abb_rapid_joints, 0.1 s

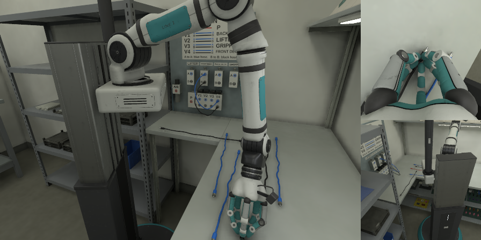R joints 25 64 108 104 -33 91, 400 -304 18, -22 -48 -85, -76 63 -16, 12, tips 0 -15 146, 15 -5 147, 8 11 147, -7 12 146, -13 -6 146. Torso joints 895. Base. Camera 224 -713 530, 1 93 -37, 100 -2 -2
MoveAbsJ [24.8,63.5,107.5,103.7,-33.3,91.1], vmax, fine, tool0;
g_MoveTo 12.0;
Set_thumb [0.0,-14.8,146.5];
Set_index [14.7,-5.2,146.5];
Set_middle [8.1,10.9,146.8];
Set_ring [-6.8,11.8,146.1];
Set_little [-12.7,-5.7,146.0];
Set_torso [895.3];
Set_base [0.0,0.0,0.0];

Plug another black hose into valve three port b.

MoveAbsJ [24.8,63.6,107.5,103.6,-33.3,91.3], vmax, fine, tool0;
g_MoveTo 0.0;
Set_thumb [0.0,-8.6,143.5];
Set_index [5.7,-2.1,141.7];
Set_middle [2.0,2.8,141.7];
Set_ring [-2.2,2.7,141.6];
Set_little [-4.7,-1.7,142.0];
Set_base [0.0,-0.1,0.0];
